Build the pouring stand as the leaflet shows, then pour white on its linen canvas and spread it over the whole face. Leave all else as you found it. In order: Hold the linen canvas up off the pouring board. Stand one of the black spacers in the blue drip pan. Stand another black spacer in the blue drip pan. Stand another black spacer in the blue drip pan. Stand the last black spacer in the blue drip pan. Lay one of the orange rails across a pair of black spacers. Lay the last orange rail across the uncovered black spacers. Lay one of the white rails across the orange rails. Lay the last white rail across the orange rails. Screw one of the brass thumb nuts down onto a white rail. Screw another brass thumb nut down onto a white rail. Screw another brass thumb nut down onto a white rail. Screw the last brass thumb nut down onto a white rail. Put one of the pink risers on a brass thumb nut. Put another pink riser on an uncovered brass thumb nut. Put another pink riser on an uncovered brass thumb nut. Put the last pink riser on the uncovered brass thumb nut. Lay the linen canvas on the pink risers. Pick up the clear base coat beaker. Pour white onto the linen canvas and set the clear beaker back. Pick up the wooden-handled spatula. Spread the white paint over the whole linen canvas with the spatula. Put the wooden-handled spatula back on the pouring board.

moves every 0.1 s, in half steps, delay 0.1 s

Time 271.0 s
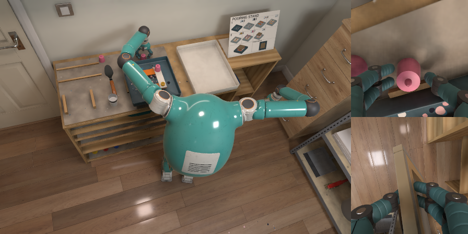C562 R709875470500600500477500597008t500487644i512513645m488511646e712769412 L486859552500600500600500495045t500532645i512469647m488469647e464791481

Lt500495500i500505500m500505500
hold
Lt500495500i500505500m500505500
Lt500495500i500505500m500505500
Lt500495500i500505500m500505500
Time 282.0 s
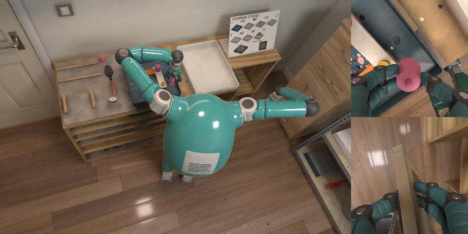C562 R709875470500600500477500597008t500487644i512513645m488511646e712770412 L536838489500600500592500460028t500523645i512477646m488479646e463778478

B500501500
B498505500
B496511500
B494517500
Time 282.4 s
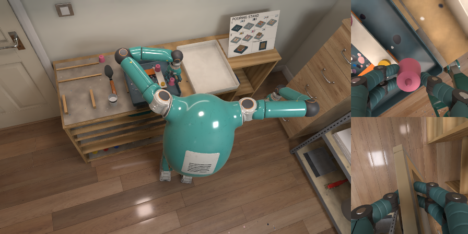C562 R708875470500600500477500597008t500487644i512513645m488511646e711770412 L536838489500600500592500460028t500523645i512477646m488479646e462778478

B492523500
B490527500
B489530500
B488533499
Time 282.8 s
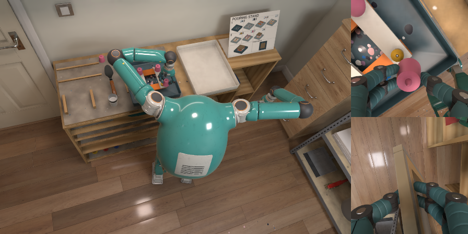C562 R697875466500600500477500597008t500487644i512513645m488511646e702770409 L525838485500600500592500460028t500523645i512477646m488479646e453778475

B488536499
B488536500
B487536500
B487535500
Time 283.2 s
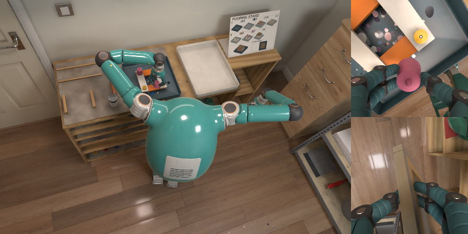C562 R682875461500600500477500597008t500487644i512513645m488511646e687770404 L510838481500600500591500460028t500523645i512477646m488479646e438778470

B488533500
B490530500
L501502502 B491526499
B492522499
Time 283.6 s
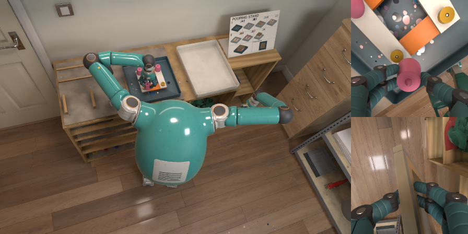C562 R668875456500600500477500597008t500487644i512513645m488511646e673770399 L496838476500600500591500460028t500523645i512477646m488479646e423778466

B494517500
B496511500
B498505500
hold
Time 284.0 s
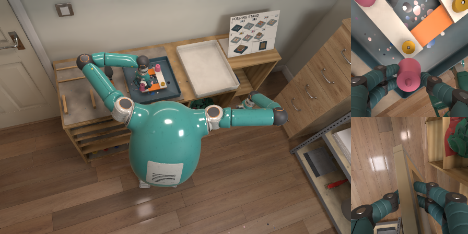C562 R661875454500600500477500597008t500487644i512513645m488511646e665770396 L489838474500600500591500459028t500523645i512477646m488479646e415778463

hold
hold
hold
L497510499
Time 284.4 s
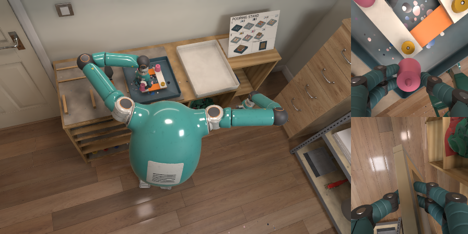C562 R662875454500600500477500597008t500487644i512513645m488511646e665770396 L489838474500600500591500459028t500523645i512477646m488479646e415778463

L497518499500498500500
L497524499
L497522499
L497514499
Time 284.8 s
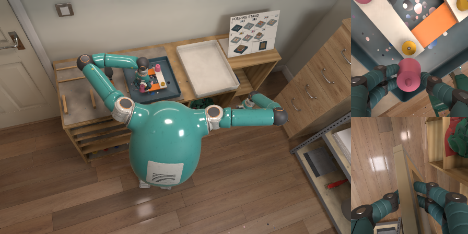C562 R662875454500600500477500597008t500487644i512513645m488511646e665770396 L489842474500600500592500460028t500523645i512477646m488479646e415779463

hold
hold
L505504513
L511506528
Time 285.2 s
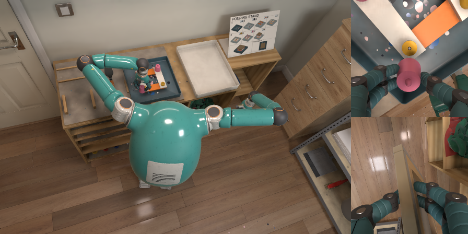C562 R662875454500600500477500597008t500487644i512513645m488511646e665770396 L489843474500600500592500460028t500523645i512477646m488479646e415780463

L516508537
L516510537
L510514526
L505518513
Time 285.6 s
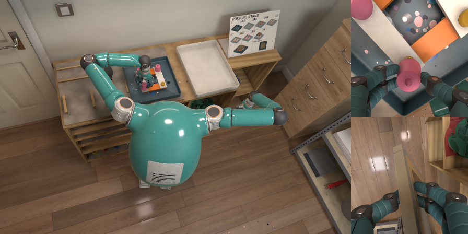C562 R662875454500600500477500597008t500487644i512513645m488511646e665770396 L492845481500600500592500460028t500523645i512477646m488479646e418782466

L501520504
L501518502
hold
L500502500
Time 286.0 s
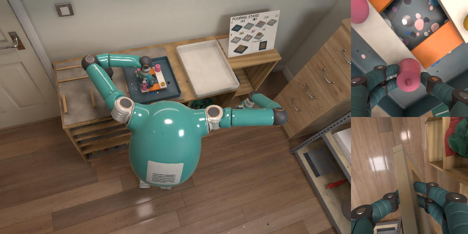C562 R661875454500600500477500597008t500487644i512513645m488511646e665770396 L492849483500600500592500460028t500523645i512477646m488479646e419785467

hold
hold
Lt500492498i500507498m500506498
Lt500499500i500501500m500501500
Lt500501500i500498500m500499500
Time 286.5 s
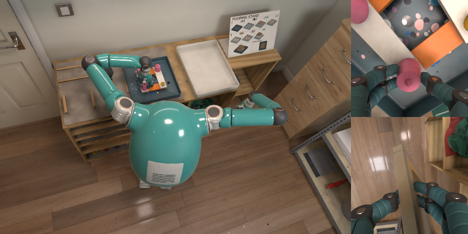C562 R662875454500600500477500597008t500487644i512513645m488511646e665770396 L492849482500600500592500460028t500523645i512477646m488478646e419785467

Lt500502500i500497500m500497500
Lt500503500i500496500m500496500
Lt500507500i500493500m500492500
Li500495500
hold
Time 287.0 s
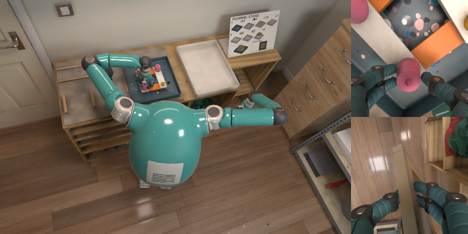C562 R662875454500600500477500597008t500487644i512513645m488511646e665770396 L492849482500600500592500460037t500528646i512472647m488474647e419785467

hold
hold
L500488500500496500500
L500466500500492500500
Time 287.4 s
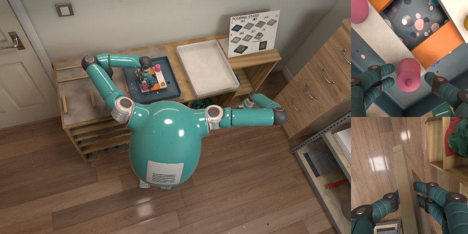C562 R661875454500600500477500597008t500487644i512513645m488511646e665770396 L492849482500600500592500461046t500532646i512469647m488469647e419785467

L486450509500474500500
L463444527500450500500e476462475
L437454547500428500500e465466464
L415476564500414500500e458478456
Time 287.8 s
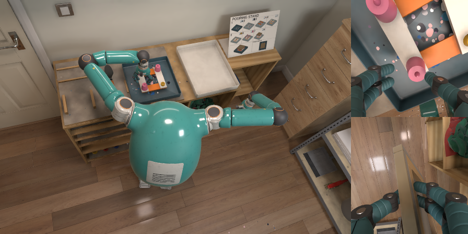C562 R662875454500600500477500597008t500487644i512513645m488511646e665770396 L487839486501600500599500486046t500532646i512469647m488469647e417780465

L402496574500406500500
L397500578501404502500
L399504577499404503500
L399500577501404502500
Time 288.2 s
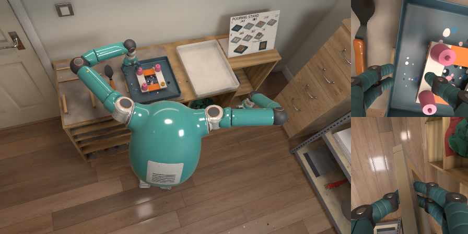C562 R661875454500600500477500597008t500487644i512513645m488511646e665769396 L466837502500600500585500552046t500532646i512469647m488469647e408777456

L399500577501404502500
L399500577501404502500
L401500576501404502500e508498510
L399502577501404502500
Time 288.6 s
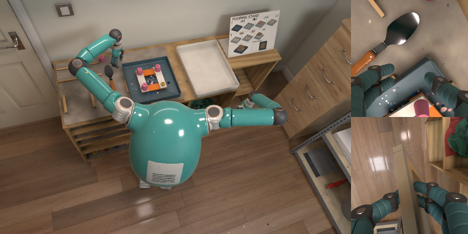C562 R661875454500600500477500597008t500487644i512513645m488511646e665769396 L445837518500600499529501596046t500532646i512469647m488469647e407778454

L401500576503406501500
L401500576503406501500
L407510571501408502500
L423528561501416502500
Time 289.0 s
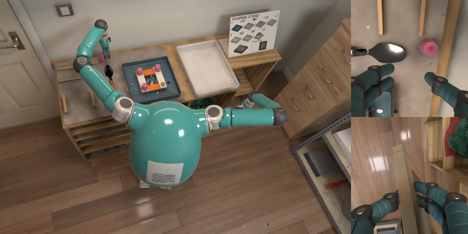C562 R661875454500600500477500597008t500487644i512513645m488511646e665770396 L423837535501600500460501592046t500532646i512469647m488469647e411779459

L448542543501434504500
L475548520501460504500
L494540507501482502500
hold
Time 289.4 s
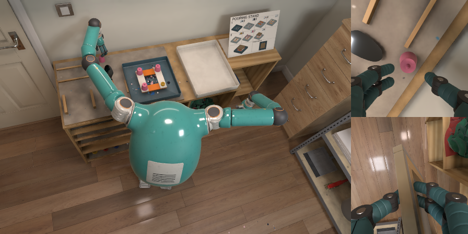C562 R662875454500600500477500597008t500487644i512513645m488511646e665770396 L413846542500600500426500567046t500532646i512469647m488469647e419785467

hold
hold
hold
hold
L502516499
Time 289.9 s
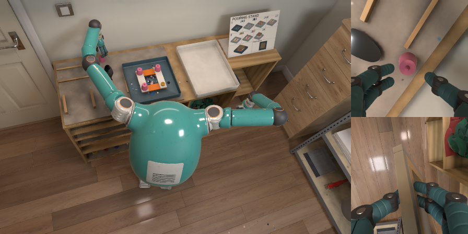C562 R662875454500600500477500597008t500487644i512513645m488511646e665770396 L414847542500600500425500567046t500532646i512469647m488469647e419786468

L503532497
L501544497
L499546498
L502540499
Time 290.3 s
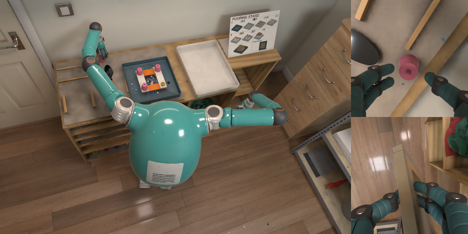C562 R662875454500600500477500597008t500487644i512513645m488511646e665770396 L414853542500600500426500567046t500532646i512469647m488469647e419789467

L500526500
L500512500
hold
hold
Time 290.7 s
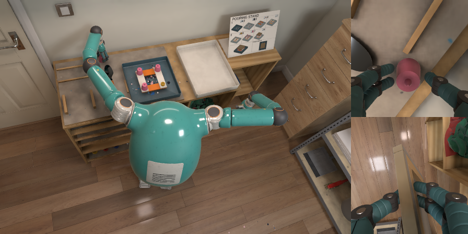C562 R662875454500600500477500597008t500487644i512513645m488511646e665770396 L414859541500600500426500567046t500532646i512469647m488469647e419792468

L500500500
Lt500496500i500504500m500504500
Lt500495500i500505500m500505500
Lt500495500i500505500m500505500
Lt500495500i500505500m500505500
Lt500495500i500505500m500505500
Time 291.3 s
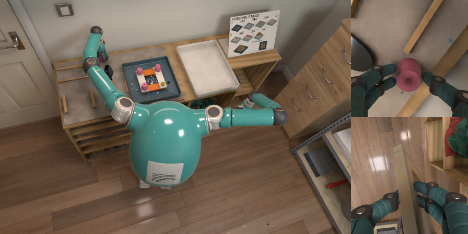C562 R662875454500600500477500597008t500487644i512513645m488511646e665770396 L414859541500600500426500567037t500528646i512473646m488473647e419792468

Lt500495500i500505500m500505500
Lt500499500i500501500m500505500
Lt500499500m500501500
Lt500493498i500505499m500504499
